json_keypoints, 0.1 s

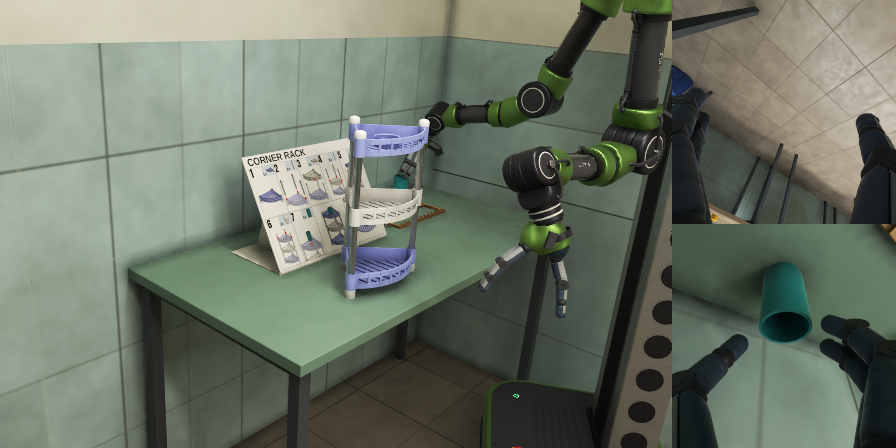R 596 -507 101, 42 6 -91, -15 99 0, 64, tips 0 -41 145, 12 40 147, -12 40 146. L 244 488 148, 22 24 -94, -97 -8 -25, 126, tips 0 75 145, 12 -74 147, -12 -74 147. Base. Camera 360 1624 660, 20 -92 -34, -97 -23 5
{"right": {"points": [546.2, -514.2, 210.0, 602.6, -547.9, 101.2, 589.7, -465.1, 101.1], "thumb": [0.0, -41.0, 145.3], "index": [11.5, 40.0, 146.7], "middle": [-11.5, 39.7, 146.4]}, "left": {"points": [217.3, 458.8, 261.0, 173.0, 482.1, 129.7, 314.2, 493.9, 165.5], "thumb": [0.0, 75.2, 145.4], "index": [11.5, -74.1, 146.5], "middle": [-11.5, -74.1, 146.5]}, "base": [0.0, 0.0, 0.000]}

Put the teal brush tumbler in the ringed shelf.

{"right": {"points": [548.3, -512.9, 182.4, 604.8, -546.7, 73.7, 591.8, -463.7, 73.6], "thumb": [0.0, -41.8, 145.3], "index": [11.5, 40.3, 146.8], "middle": [-11.5, 40.1, 146.2]}, "left": {"points": [217.6, 458.7, 260.9, 173.3, 482.0, 129.6, 314.5, 493.8, 165.4]}, "base": [0.0, 0.1, 0.000]}
